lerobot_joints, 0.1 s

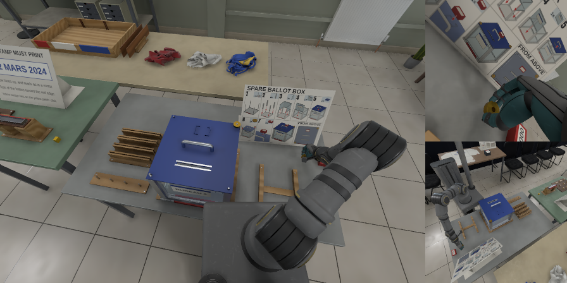R joints 49 56 3 98 103 20 -136, 441 -297 46, 0 0 -100, 99 -17 0, 20, tips 13 22 104, 18 54 105, 3 55 105. Torso joints 578. Base. Head 0 56. Camera 11 158 818, 56 0 -83, 0 -100 0
{"j1.pos": 49.2, "j2.pos": 55.8, "j3.pos": 2.8, "j4.pos": 98.4, "j5.pos": 102.5, "j6.pos": 20.3, "j7.pos": -136.3, "grip.pos": 25, "thumb_x.pos": 13.4, "thumb_y.pos": 21.8, "thumb_z.pos": 104.2, "index_x.pos": 17.8, "index_y.pos": 53.9, "index_z.pos": 105.1, "middle_x.pos": 2.7, "middle_y.pos": 55.4, "middle_z.pos": 105.0, "t1.pos": 578.1, "forward.pos": 0.0, "left.pos": 0.0, "turn_left.pos": 0.0, "pan.pos": -0.1, "tilt.pos": 56.0}

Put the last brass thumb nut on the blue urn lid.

{"j1.pos": 50.3, "j2.pos": 52.1, "j3.pos": 4.1, "j4.pos": 100.3, "j5.pos": 96.8, "j6.pos": 19.2, "j7.pos": -130.8, "grip.pos": 7, "thumb_x.pos": 14.8, "thumb_y.pos": 44.8, "thumb_z.pos": 96.2, "index_x.pos": 16.9, "index_y.pos": 39.1, "index_z.pos": 99.4, "middle_x.pos": 3.4, "middle_y.pos": 47.0, "middle_z.pos": 102.0, "t1.pos": 580.2, "forward.pos": 0.0, "left.pos": 0.0, "turn_left.pos": 0.0, "pan.pos": -0.1, "tilt.pos": 56.0}
